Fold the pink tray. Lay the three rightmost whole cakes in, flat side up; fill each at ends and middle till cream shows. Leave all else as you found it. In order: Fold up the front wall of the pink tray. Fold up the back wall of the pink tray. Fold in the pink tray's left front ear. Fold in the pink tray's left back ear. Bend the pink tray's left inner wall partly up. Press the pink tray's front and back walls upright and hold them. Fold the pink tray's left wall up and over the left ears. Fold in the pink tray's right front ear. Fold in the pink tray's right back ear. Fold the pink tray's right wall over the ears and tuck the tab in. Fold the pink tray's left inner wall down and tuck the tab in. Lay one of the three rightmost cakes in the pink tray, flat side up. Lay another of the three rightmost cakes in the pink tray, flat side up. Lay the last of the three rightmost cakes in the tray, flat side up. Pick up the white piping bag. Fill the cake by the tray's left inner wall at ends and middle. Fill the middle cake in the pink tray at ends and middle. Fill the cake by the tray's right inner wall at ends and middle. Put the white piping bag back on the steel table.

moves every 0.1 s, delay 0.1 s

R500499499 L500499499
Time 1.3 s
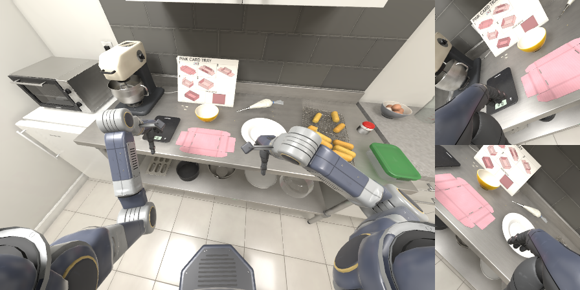C550 R543611329500600500499500600096t515488623i521606624m504606625r487607622l472604602e610593278 L438616355500600500501500400096t515512623i521394624m504394625r487393622l472396602e442621278 E499550

B503502499
B510508496
R499500500 B519515491
B528522487
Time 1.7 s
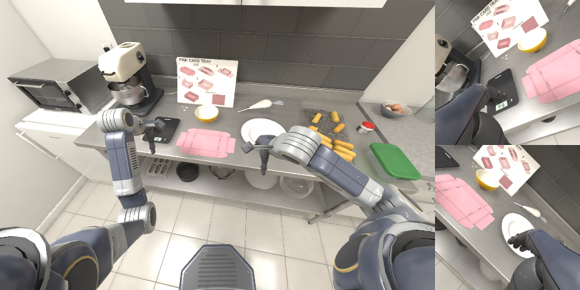C550 R542611330500600500499500600096t515488623i521606624m504606625r487607622l472604602e609593280 L437615356500600500501500400096t515512623i521394624m504394625r487393622l472396602e441621279 E499550

B536528483
B542533481
B547537479
B549538477
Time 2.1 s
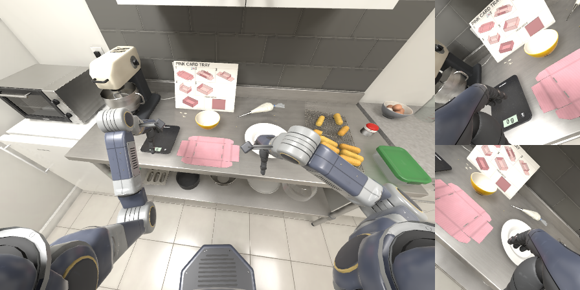C550 R542611329500600500499500600096t515488623i521606624m504606625r487607622l472604602e611593277 L437616356500600500501500400096t515512623i521394624m504394625r487393622l472396602e443621276 E499550

L500499498 B550538476
B549537478
B546536479
B540532481
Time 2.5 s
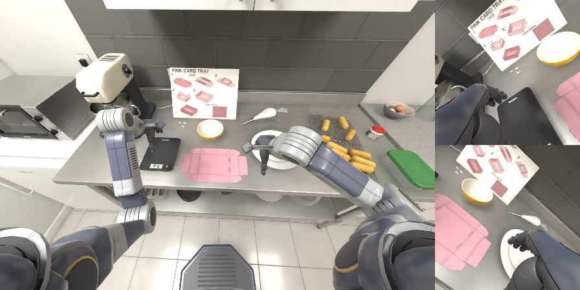C550 R543611329500600500499500600096t515488623i521606624m504606625r487607622l472604602e612593277 L438616355500600500501500400096t515512623i521394624m504394625r487393622l472396602e444621275 E499550

B534527484
B526521488
B518514492
B508506496
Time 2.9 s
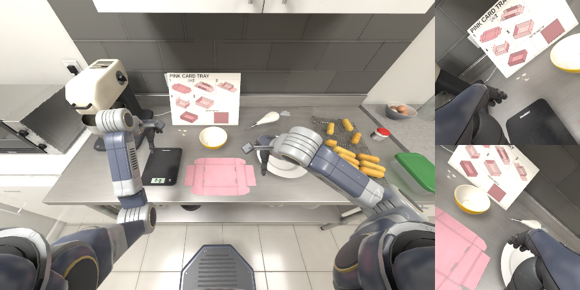C550 R543611328500600500499500600096t515488623i521606624m504606625r487607622l472604602e612593277 L438616355500600500501500400096t515512623i521394624m504394625r487393622l472396602e443621276 E499550

hold
hold
hold
hold
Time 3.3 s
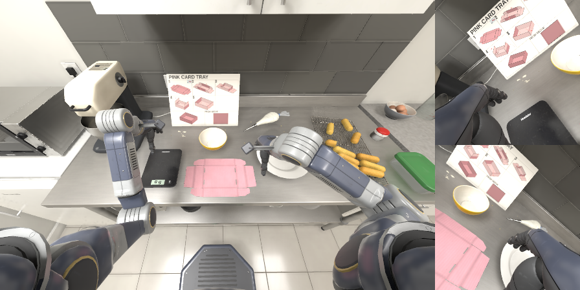C550 R543611328500600500499500600096t515488623i521606624m504606625r487607622l472604602e610593279 L438616355500600500501500400096t515512623i521394624m504394625r487393622l472396602e441621279 E499550

hold
hold
hold
hold
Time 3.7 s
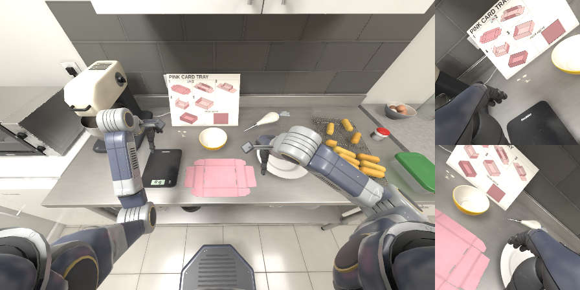C550 R543611329500600500499500600096t515488623i521606624m504606625r487607622l472604602e610593278 L438616355500600500501500400096t515512623i521394624m504394625r487393622l472396602e442621278 E499550

hold
hold
E501509
E502524
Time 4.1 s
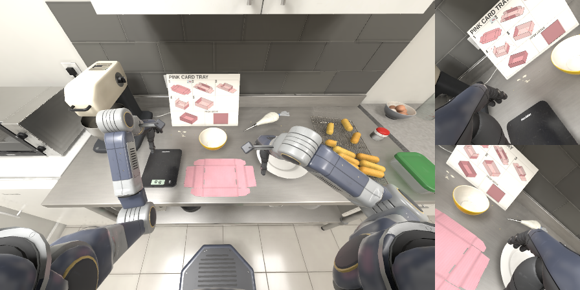C550 R543611329500600500499500600096t515488623i521606624m504606625r487607622l472604602e610593279 L438616355500600500501500400096t515512623i521394624m504394625r487393622l472396602e442621279 E499550

E503535
E503530
hold
hold
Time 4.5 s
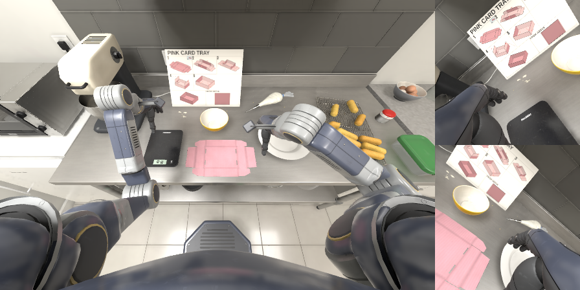C557 R544608330500600500500500600096t515488623i521606624m504606625r487607622l472604602e611591279 L439614358500600500500500400096t515512623i521394624m504394625r487393622l472396602e442619281 E500557

hold
hold
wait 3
Re492512499
Re482526497
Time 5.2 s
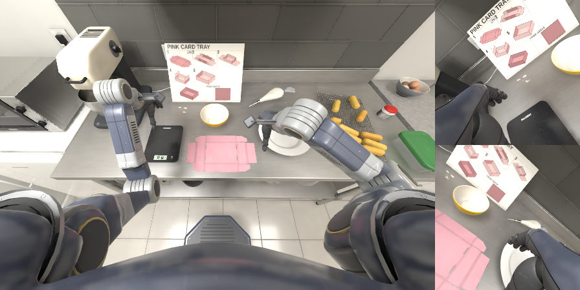C558 R544608331500600500500500600096t515488623i521606624m504606625r487607622l472604602e611591280 L439613359500600500500500400096t515512623i521394624m504394625r487393622l472396602e442619282 E500558

Re476531496
Re474530496
Re473527496
Re473524496
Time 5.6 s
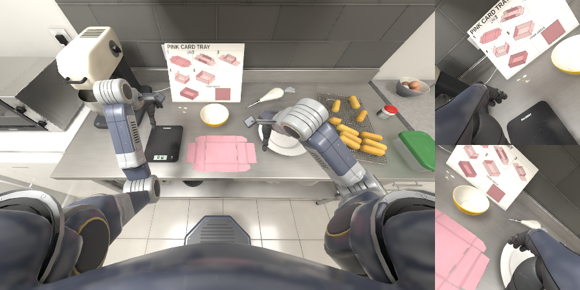C558 R544608331500600500500500600096t515488623i521606624m504606625r487607622l472604602e601603278 L439613359500600500500500400096t515512623i521394624m504394625r487393622l472396602e442619282 E500558

Re473522496
Re480515498
hold
hold
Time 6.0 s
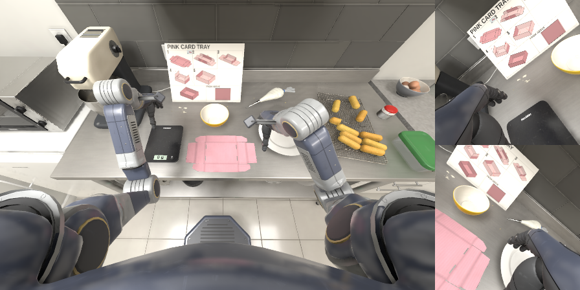C558 R544608331500600500500500600096t515488623i521606624m504606625r487607622l472604602e591612276 L439613359500600500500500400096t515512623i521394624m504394625r487393622l472396602e442619282 E500558

hold
Li500499500
Lt500505498i500494497m500497498r500499500
Lt499512494i500487493m500490494r500494497l500497498
Lt499518489i500481488m500486491r500490494l500493495
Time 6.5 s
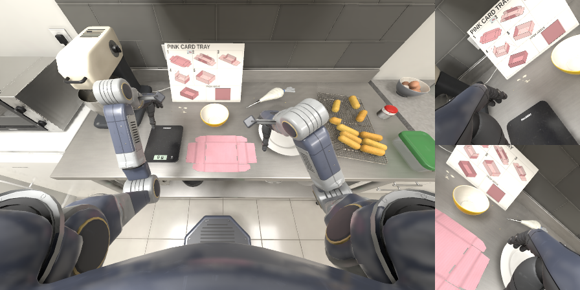C558 R544608331500600500500500600096t515488623i521606624m504606625r487607622l472604602e590612276 L439613359500600500500500400096t515514622i521393624m504392624r487392621l472396602e442619282 E500558

Lt501519486i500481487m500480486r500481487l498485488
Lt499512490i500487488m500486489r500486489l498484486
Lt500506493i500493492m500491492
Lr500494494
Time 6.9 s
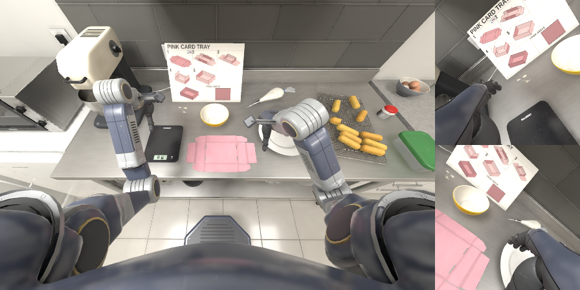C558 R544608331500600500500500600096t515488623i521606624m504606625r487607622l472604602e590612276 L439613359500600500500500400096t514535608i521372610m504372610r487375609l470380590e442619282 E500558

Lr500495496l499496495
hold
Ri499500500m500490500r500497501
Ri497500500m500466493r500476499l501488505
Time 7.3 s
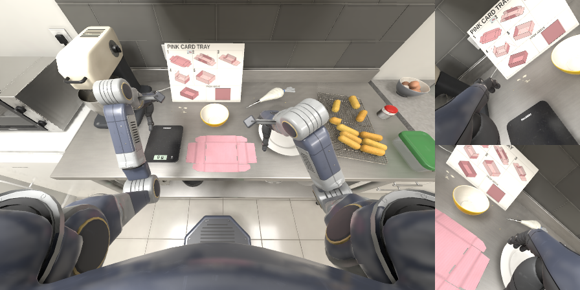C558 R544608331500600500500500600096t515488623i521606624m504606625r487607622l472604602e590612276 L439613359500600500500500400096t515536606i521371607m504370608r487369605l469376585e442619282 E500558

Ri495500500m501445471r501442481l505457504
Ri495500500m502452457r502441455l507438480
Rm502474462r503463450l505451456
Rm501492480l503479458
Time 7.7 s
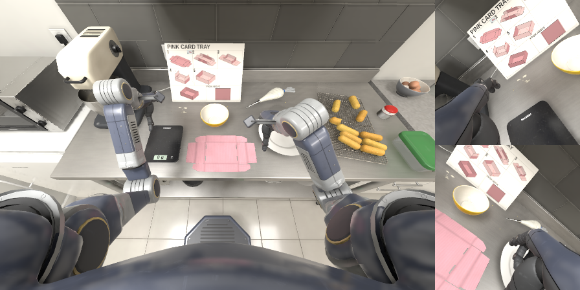C558 R544608331500600500500500600073t515488623i516605624m505547590r489543590l477548596e590612276 L439613359500600500500500400096t515536606i521371607m504370608r487369605l469376585e442619282 E500558

Rm500498493r501499489
Rm500500495l500501492
Rm500500496r500501496l500501496
hold
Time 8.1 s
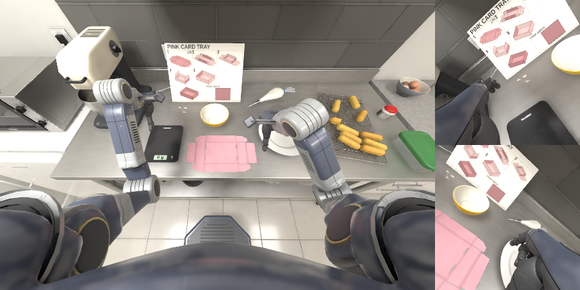C558 R544608331500600500500500600072t515488623i515605624m506544576r490540570l479539561e590612276 L439613359500600500500500400096t515536606i521371607m504370608r487369605l469376585e442619282 E500558

R499500499t500503501i500492502 L501500499500501500500
R493505496500499500500t500511502i500483500 L508504497500507500500
R485513493501497500500t500511501i500484497 L518510495500516500500
R475524489502495500500t500512500i500488491 L532518491500528501500
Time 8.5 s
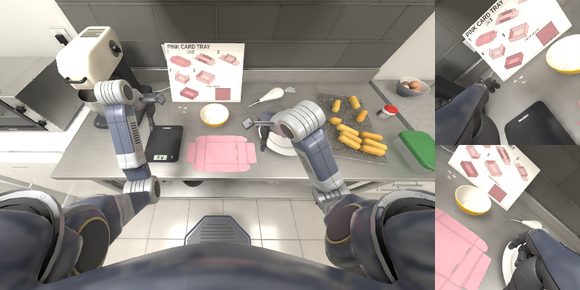C558 R542610330500600500499500600058t515495625i515592625m506543574r490541566l479539560e590613276 L442615358500600500492500400096t515536606i521371607m504370608r487369605l469376585e442619281 E500558

R466533485502493500500t500509497i501488484 L545525488499539501500
R461536483502492501500t500510491i501490487 L551528487499544500500
R460537483503492501500t500512483i500497492e481517465 L551529487499544500500
R460537484503492500500t500509485i500499498e486512468 L551529487500544500500
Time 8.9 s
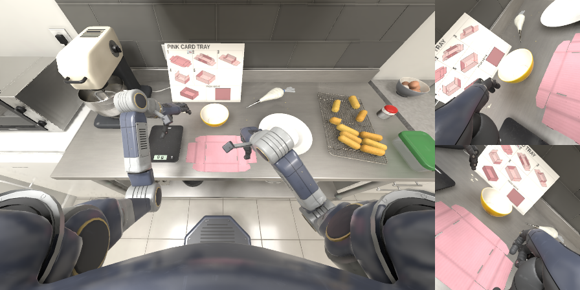C558 R529622325500600502490498599038t516507622i516577610m506543574r490541566l479539560e582621264 L459624354498600499444498417096t515536606i521371607m504370608r487369605l469376585e444622277 E500558

R461537485503492500500t499503498i500498499e494506478 L552529487499544500500
R465540486502493501500t500506502i501491497m500500498r500500498l500500498e506499489 L550532488499543500500
R472544487501494501500t500501499i500499500m500500499r500499500l500499500e513495498 L545536489500539500500
R484538491t501507495i501496499m500500498r500500498l500500499 L529534492500525500500
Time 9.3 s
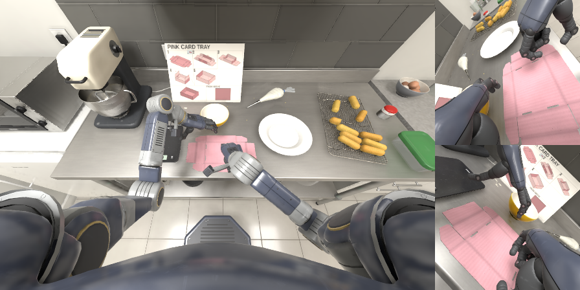C558 R511642319499600506477493597025t515517612i517572606m506544573r490541565l479539559e580625254 L484640349497600499403497477096t515536606i521371607m504370608r487369605l469376585e446621278 E500558

R495528496500498500500t500499495i499505501m500500501r500500501l500500501 L511529496500509500500
R499515498t500499498 L501517499
Rt500497499
L499499499500500500500
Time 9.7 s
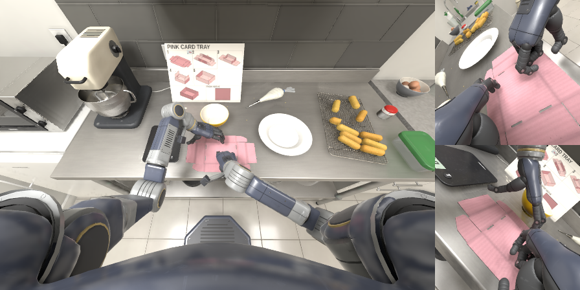C558 R508653317499600507475493596026t516518607i516576607m506543574r490540566l478539560e584622255 L489651347496600500400496492096t515536606i521371607m504370608r487369605l469376585e447621278 E500558

hold
L500499499
hold
hold
R500498498 L499499498
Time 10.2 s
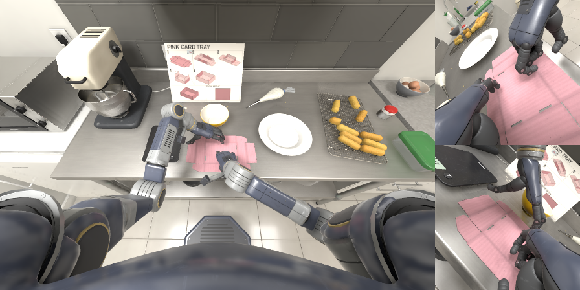C558 R508653317498600507475493597028t516517606i516577607m506544574r490540566l478539560e585622255 L489651347496600500400496492096t515536606i521371607m504370608r487369605l469376585e447621278 E500558

hold
hold
hold
R500504499 L500510499
R499507499 L500519499
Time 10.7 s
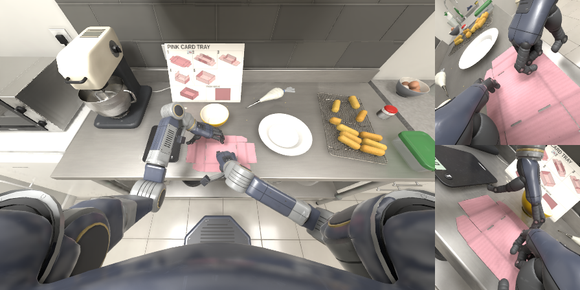C558 R508652317498600507475493597028t516517606i516577607m506544574r490540566l478539560e585622255 L488651347496600500400496492096t515536606i521371607m504370608r487369605l469376585e447621278 E500558

R500505499 L500521499
L500518499
L500514499
L500513497m499501503
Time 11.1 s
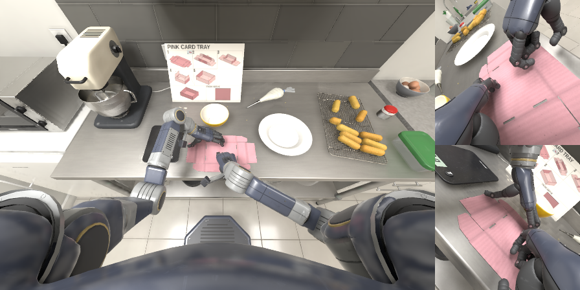C558 R508654317499600507475493597028t516517606i516577607m506544574r490540566l478539560e586622255 L489658347498600500400498492096t515536606i521370607m505369606r487369605l469376585e447622277 E500558

L500512498
Lm499503505
Li500501502m499505506
Lt501499502
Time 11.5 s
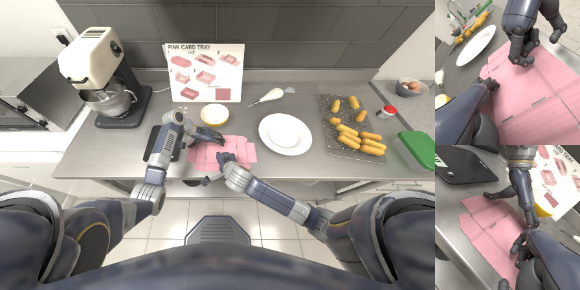C558 R508654317499600507475493597028t516517606i516577607m506544574r490540566l478539560e586622256 L489659348500600501400500492096t515537605i521370606m504366605r487369605l469376585e447622277 E500558

Lm499507507
Lt500499502m499508507
R500500501 Li500502501
R501500502 Lm499509507
Lm498510507
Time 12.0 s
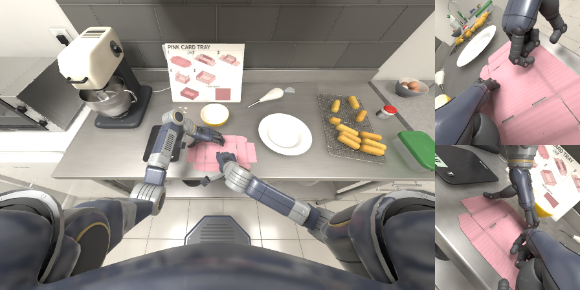C558 R508654318499600507475493596028t516517606i516577607m506544574r490540566l478539560e585622256 L489659348500600501400501492096t516537606i521370607m505366606r487369605l469376585e447622277 E500558

Lm498511507
Lt499499501
Lm498512507
R500501501 Lt499498501
R500504501 Li499501501m498513508
R501507501 Lm498514508
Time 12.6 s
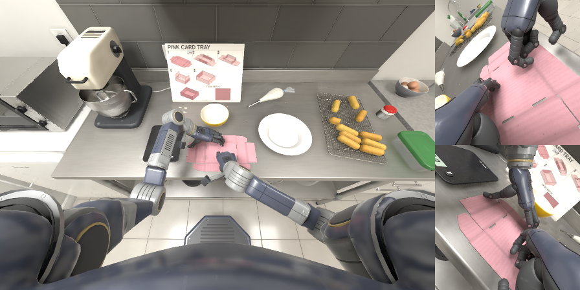C558 R508654318499600507475493596028t516517606i516577607m506544574r490540566l478539560e585622256 L489659348501600501400501492096t515537606i521370607m504366606r487369605l469376585e447622277 E500558

R501510502 Lt499498502
R501509503 Lm498515508
R500506503 L500511497
R500503504 Li500501500m498516508
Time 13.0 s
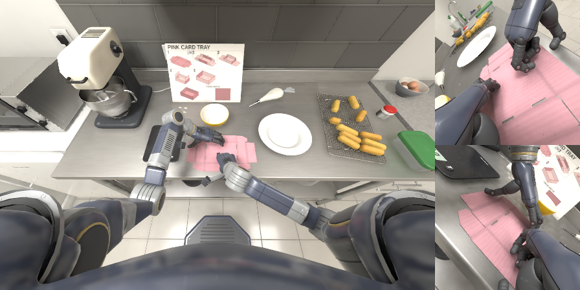C558 R508658319499600507475493596028t516517606i516577607m506544574r490540566l478539560e586622256 L489659348501600501400501492096t515537605i521370607m504367606r487369605l469376585e447622277 E500558

R500503505 Lt500497503m499516509
R501503507501500501500 Lm499516509
R501502508503500501500 L499512497i501500500m500517509
R502501507508500501500
